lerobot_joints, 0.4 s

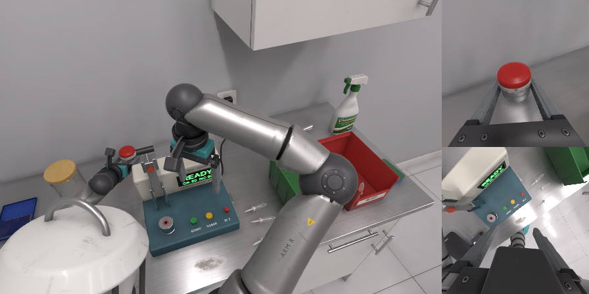R joints -28 129 62 105 131 -103 93, 312 -207 292, -1 -1 -100, -69 -73 1, 80. L joints 70 15 -77 59 -150 30 45, 702 -6 54, 84 -32 -44, -36 -93 0, 61. Torso joints 238. Camera -69 -156 791, 68 -19 -71, -31 -95 -4
{"right_j1.pos": -28.4, "right_j2.pos": 129.5, "right_j3.pos": 62.0, "right_j4.pos": 105.1, "right_j5.pos": 130.9, "right_j6.pos": -103.0, "right_j7.pos": 92.9, "right_grip.pos": 100, "left_j1.pos": 70.3, "left_j2.pos": 14.9, "left_j3.pos": -76.5, "left_j4.pos": 58.7, "left_j5.pos": -150.0, "left_j6.pos": 30.5, "left_j7.pos": 45.1, "left_grip.pos": 76, "t1.pos": 237.9}

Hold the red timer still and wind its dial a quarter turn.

{"right_j1.pos": -28.4, "right_j2.pos": 129.4, "right_j3.pos": 61.9, "right_j4.pos": 105.1, "right_j5.pos": 130.9, "right_j6.pos": -103.0, "right_j7.pos": 92.8, "right_grip.pos": 100, "left_j1.pos": 66.0, "left_j2.pos": 10.7, "left_j3.pos": -74.3, "left_j4.pos": 51.6, "left_j5.pos": -159.0, "left_j6.pos": 26.2, "left_j7.pos": 49.0, "left_grip.pos": 69, "t1.pos": 237.9}
